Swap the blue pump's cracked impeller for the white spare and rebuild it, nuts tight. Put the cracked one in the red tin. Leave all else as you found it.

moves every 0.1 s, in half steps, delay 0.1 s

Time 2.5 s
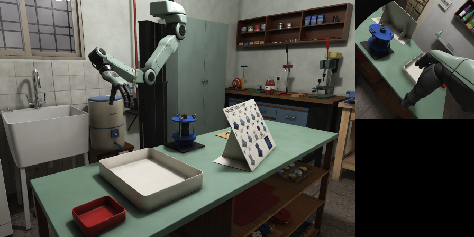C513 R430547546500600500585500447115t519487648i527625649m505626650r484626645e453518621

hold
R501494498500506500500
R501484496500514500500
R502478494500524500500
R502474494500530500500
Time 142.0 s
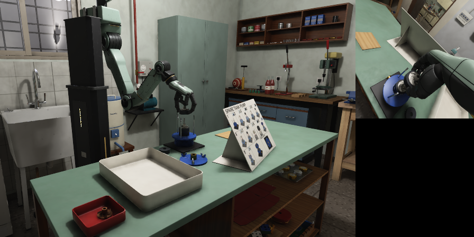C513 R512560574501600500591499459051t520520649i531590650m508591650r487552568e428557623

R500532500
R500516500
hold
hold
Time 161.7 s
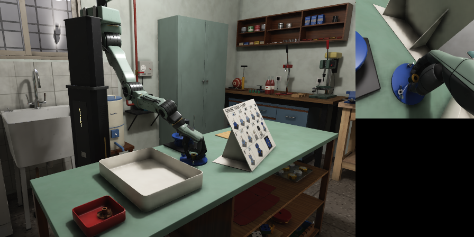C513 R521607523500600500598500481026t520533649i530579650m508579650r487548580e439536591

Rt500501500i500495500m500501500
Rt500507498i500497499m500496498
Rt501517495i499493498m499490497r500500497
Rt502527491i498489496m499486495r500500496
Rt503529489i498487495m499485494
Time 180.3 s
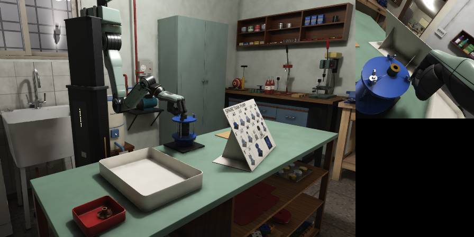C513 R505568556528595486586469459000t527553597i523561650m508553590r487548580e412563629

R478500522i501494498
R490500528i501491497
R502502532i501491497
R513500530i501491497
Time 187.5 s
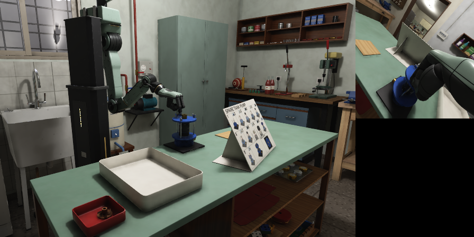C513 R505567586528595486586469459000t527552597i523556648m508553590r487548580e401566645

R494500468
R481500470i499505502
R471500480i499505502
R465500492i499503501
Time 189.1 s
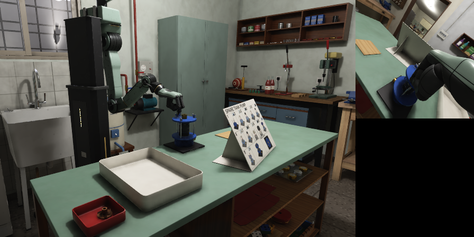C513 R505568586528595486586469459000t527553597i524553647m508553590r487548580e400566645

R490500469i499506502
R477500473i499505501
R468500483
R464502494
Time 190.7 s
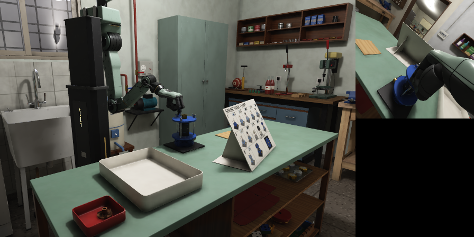C513 R505568587528595486586469459000t527553597i524553647m508553590r487548580e400566645

R500500481i499505502
R498500482i499505501
R493500483i499505501
R493500485
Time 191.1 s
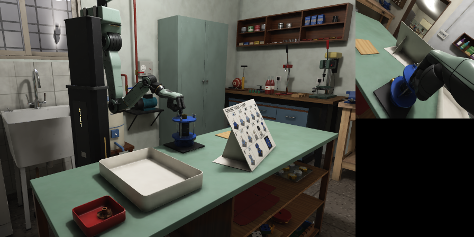C513 R505568583528595487586469459000t527553597i523556648m508553590r487548580e402566644

R495500490i499505501
Ri499505501
hold
Ri499505501
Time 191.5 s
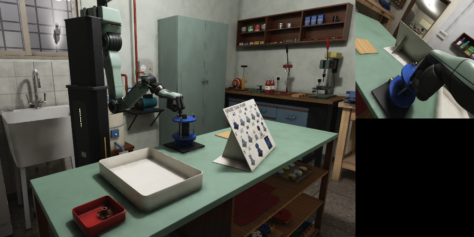C513 R505568582528595487586469459000t527553597i523557649m508553590r487548580e402566643

hold
R497492497i499505502
R497476497
R501462496i499503501
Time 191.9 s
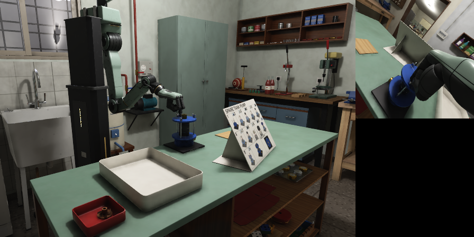C513 R505567582528595486586469459000t527553597i523559650m508553590r487548580e402566643

R512460496i500499500
R534470495i501496499
R563488488i501495499
R584498484
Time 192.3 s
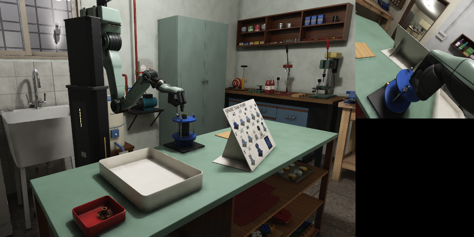C513 R508560580528595486585469458000t527553597i523560650m508553590r487548580e408565638

R586500483
R570506488
R542522493
R518532496
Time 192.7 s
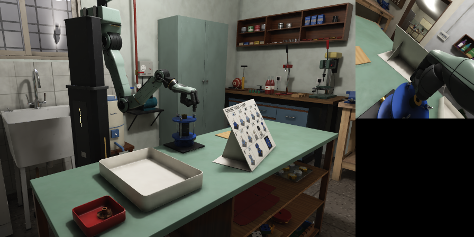C513 R526560577527595487586470459000t527553597i523558649m508553590r487548580e421562632

R504532499
R499526496
R498512482
R492502474
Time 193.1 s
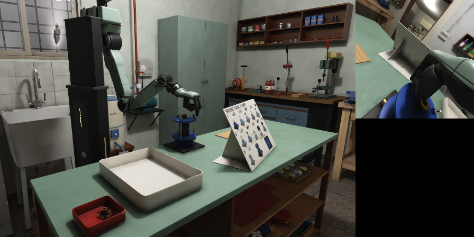C513 R528567576528595486586469459000t527553597i523558649m508553590r487548580e420562633

R479500474
R470500483
R465500492i499500500
R468500506i499500500
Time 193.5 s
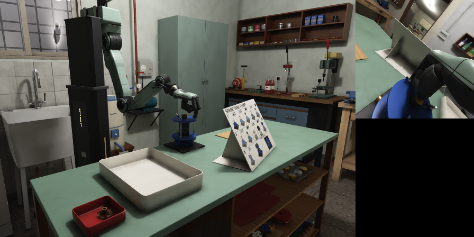C513 R525567571528595486586469459000t527553597i523560650m508553590r487548580e419562632

R475500519i500497499
R485500526
R498502531
R511500531
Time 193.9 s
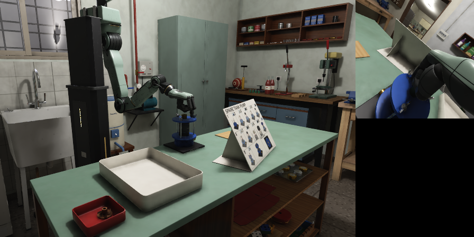C513 R519567573528595486585469458000t527553597i522562650m508553590r487548580e414564635

R524500529i501496499
R533500520i501495499
R536500506i500497499
R533500490
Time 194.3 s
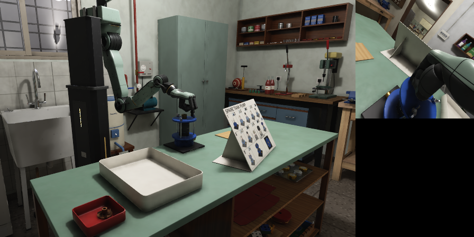C513 R522567579528595486586469458000t527553597i523556648m508553590r487548580e415564636

R524500479i499503501
R512498472i499504501
R498500468
R485500470
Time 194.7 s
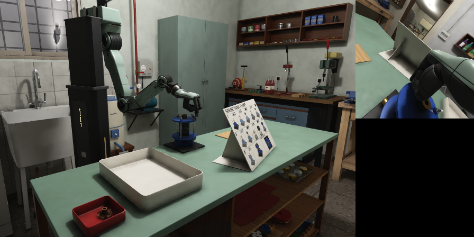C513 R528567576528595487586469459000t527552597i524555648m508553590r487548580e420562633

R473500474i499502501
R465500484i499503501
R463500498
R468500512
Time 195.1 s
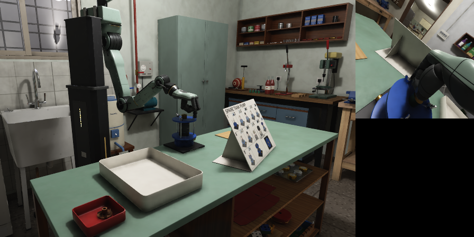C513 R524567571528595486586469459000t527553597i523559649m508553590r487548580e418562632

R477500524i500498499
R492500531
R505502534i500498499
R517500529
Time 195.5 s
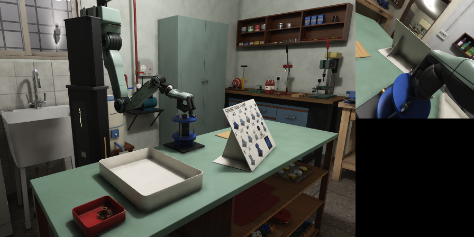C513 R519567575528595486585469458000t527553597i523558649m508553590r487548580e414564635

R526500522i500502501
R532500511
R533500496i499502501
R525500489i499502501
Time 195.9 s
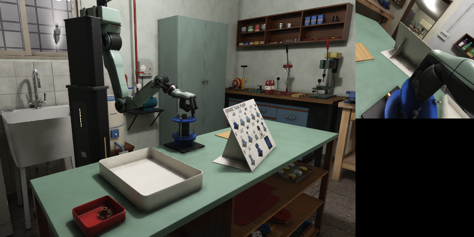C513 R523568580528595486586469459000t527552597i523556648m508553590r487548580e416563636

R511500491i499504501
hold
hold
R505500487i499504501
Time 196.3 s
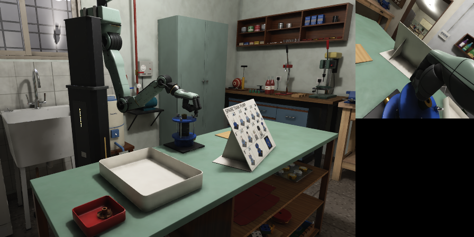C513 R527568578528595486586469459000t527552597i523556648m508553590r487548580e419563634

R508500475
R500500468
R486500468i499505502
R474498476
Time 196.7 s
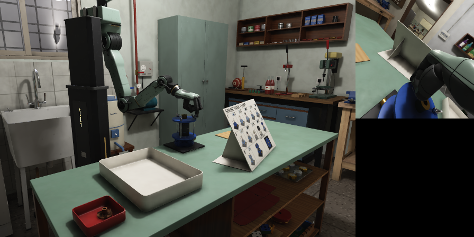C513 R528568575528595487586469459000t527552597i523556648m508553590r487548580e420562632

R467498486
R465500498i500501500
R469500511i500501500
R480500523i500499500
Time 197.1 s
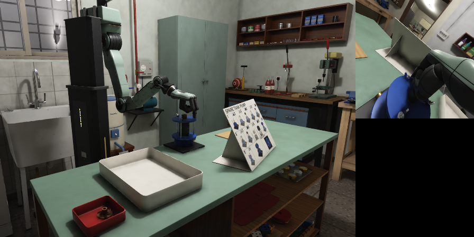C513 R522567571528595486586469459000t527553597i522564651m508553590r487548580e417563633

R490500528i500496499
R504502533i501494498
R518500534i501494498
R532502530i501495499
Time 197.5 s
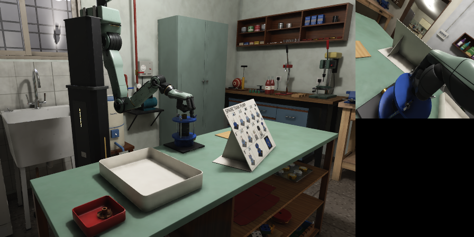C513 R519567576528595486585469458000t527553597i522563651m508553590r487548580e413564636

R538502519i501495499
R537500502i501496499
R530500485i500498499
R518500472i499502501
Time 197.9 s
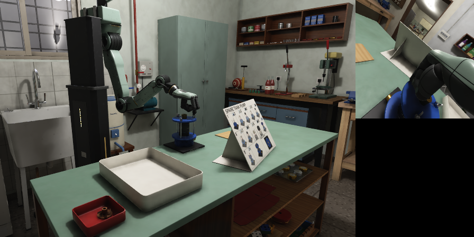C513 R526568580528595486586469459000t527553597i524554648m508553590r487548580e417563635

R505500468i499502501
R491500470i499505502
R481500470
R472500478i499502501
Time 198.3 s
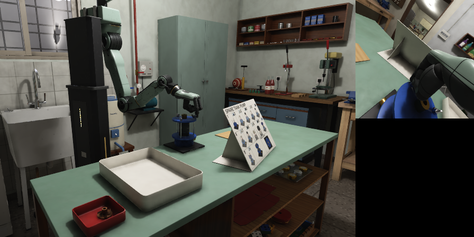C513 R528568574528595487586469459000t527553597i523556649m508553590r487548580e420562632

R464500488
R465500503
R471500517
R482500528i500498499
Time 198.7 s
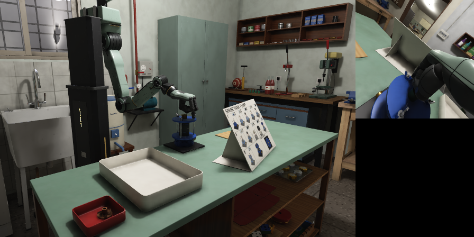C513 R521568571528595486586469459000t527553597i523560650m508553590r487548580e416563633

R495500532
R509500530
R521500526
R530500519i500502501
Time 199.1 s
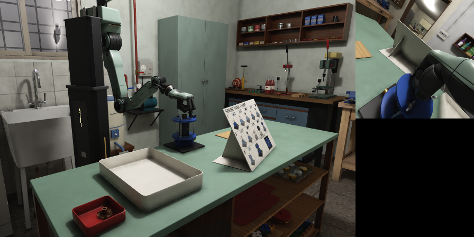C513 R520568577528595486585469458000t527553597i523557649m508553590r487548580e414564636

R535500508
R532500494i499502501
R525500483i499503501
R515500475
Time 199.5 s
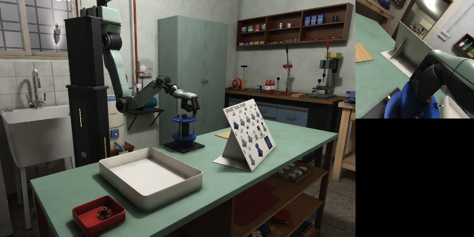C513 R525568580528595486586469459000t527552597i524555648m508553590r487548580e417563635

R505500472
R496500473i499506502
R489500475
R484500480i499506502
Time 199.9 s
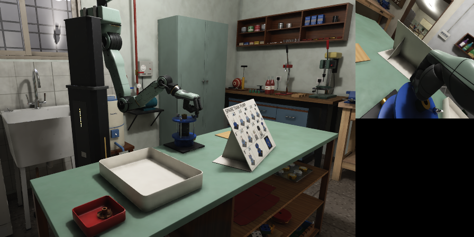C513 R528568575528595487586469459000t527553597i524555648m508553590r487548580e420562632

R484500484
R487500487
Ri500499500
hold
